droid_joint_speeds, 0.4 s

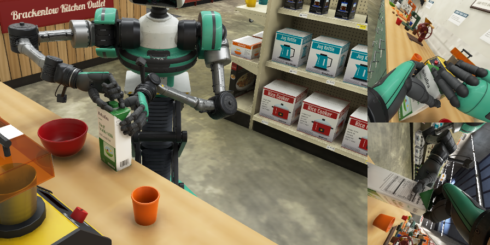R joints 103 68 -96 103 -19 40 29, 554 -128 198, 78 54 -33, -56 83 3, 12, tips 13 27 125, 15 66 126, 7 44 74, -9 40 66, -22 39 60. L joints 44 10 -57 110 -21 -65 135, 546 -129 155, 57 -79 -21, -81 -58 0, 84, tips 15 6 125, 21 -93 126, 5 -93 126, -12 -93 122, -28 -93 108. Torso joints 251. Camera 1513 -24 670, -88 9 -48, 7 100 5

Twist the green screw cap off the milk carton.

[0.00, 0.00, 0.00, 0.00, 0.00, 0.00, -0.01, 1.00, 0.013, 0.092, -0.051, 0.019, -0.090, -0.054, 0.000, 0.000, -0.008, -0.001, 0.001, -0.005, 0.002, 0.003, -0.005, 0.00, 0.00, 0.00, 0.00, 0.00, 0.00, 0.00, 0.29, 0.000, 0.000, 0.000, 0.000, 0.000, 0.000, 0.000, 0.000, 0.000, 0.000, 0.000, 0.000, 0.000, 0.000, 0.000, 0.000]
